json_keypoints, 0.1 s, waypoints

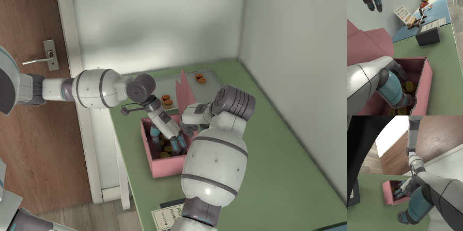R 640 108 263, 26 26 -93, -69 72 0, 59, tips 22 18 153, 30 97 155, 6 97 155. L 564 288 39, 1 -1 -100, -72 70 -1, 50, tips 22 -23 153, 30 -93 155, 6 -93 155. Base. Camera 361 -823 1154, 15 75 -64, 98 -19 1
{"right": {"points": [608.9, 77.3, 374.6, 667.6, 79.8, 262.7, 612.7, 136.5, 263.1], "thumb": [21.6, 18.0, 153.5], "index": [29.6, 97.4, 154.7], "middle": [5.9, 97.2, 154.5]}, "left": {"points": [563.0, 288.9, 159.0, 539.1, 312.6, 38.6, 589.1, 263.9, 39.3], "thumb": [21.6, -22.9, 153.3], "index": [30.1, -93.1, 155.0], "middle": [5.6, -93.3, 154.8]}, "base": [0.0, 0.0, 0.000]}

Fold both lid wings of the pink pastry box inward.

{"right": {"points": [608.1, 93.2, 370.8, 666.4, 95.7, 258.7, 612.2, 152.8, 259.5], "thumb": [21.6, 18.2, 153.5], "index": [29.6, 97.2, 154.7], "middle": [5.9, 97.4, 154.5]}, "left": {"points": [562.4, 298.4, 227.5, 543.7, 324.6, 106.7, 589.3, 271.8, 108.4], "thumb": [21.5, -23.1, 153.3], "index": [30.1, -93.1, 154.9], "middle": [5.6, -93.4, 154.8]}, "base": [0.2, -0.4, 0.000]}
